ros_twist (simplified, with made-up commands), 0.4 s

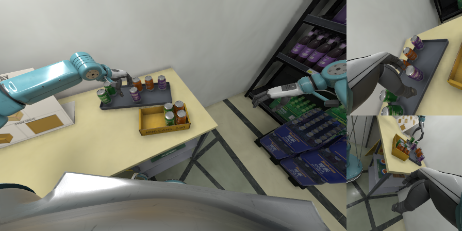R 499 -386 993, 0 0 -100, 24 97 0, 67, tips 15 6 125, 21 88 126, 4 88 125. L 543 299 1001, 4 3 -100, -98 21 -3, 67, tips 15 -6 125, 21 -88 125, 4 -88 125. Base. Camera 117 7 1419, 56 6 -83, 10 -99 0

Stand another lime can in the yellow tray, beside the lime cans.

right_twist: {linear: {x: 0.000, y: 0.000, z: 0.000}, angular: {x: 0.00, y: 0.00, z: 0.00}}
right_gripper: {position: 0.067}
right_thumb: {thumb_x: 0.000, thumb_y: 0.000, thumb_z: 0.000}
right_index: {index_x: 0.000, index_y: 0.000, index_z: 0.000}
right_middle: {middle_x: 0.000, middle_y: 0.000, middle_z: 0.000}
left_twist: {linear: {x: 0.090, y: 0.164, z: 0.003}, angular: {x: -0.06, y: 0.03, z: 0.70}}
left_gripper: {position: 0.068}
left_thumb: {thumb_x: 0.000, thumb_y: 0.000, thumb_z: 0.000}
left_index: {index_x: 0.000, index_y: 0.000, index_z: 0.000}
left_middle: {middle_x: 0.000, middle_y: 0.000, middle_z: 0.000}
cmd_vel: {linear: {x: 0.000, y: 0.000}, angular: {z: 0.000}}
